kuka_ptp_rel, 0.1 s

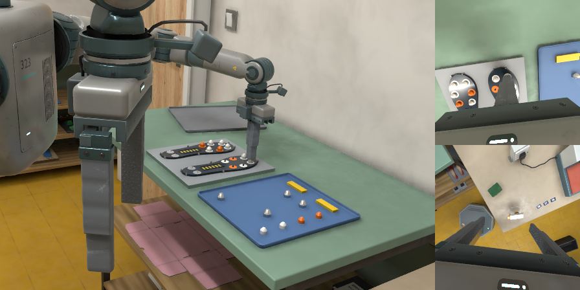R joints 4 125 3 122 -56 78 -152, 390 -458 320, 0 0 -100, 0 -100 0, 128. L joints 71 66 -77 97 -99 86 -114, 573 472 43, 1 1 -100, 57 -82 0, 0. Torso joints 722. Base. Camera 503 -921 595, -2 93 -36, 100 5 7

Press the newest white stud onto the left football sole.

R: PTP_REL {A1 0.25, A2 -0.09, A3 -0.15, A4 0.05, A5 -0.03, A6 0.08, A7 -0.03}
L: PTP_REL {A1 0.58, A2 0.19, A3 0.30, A4 0.43, A5 0.32, A6 0.81, A7 0.17}
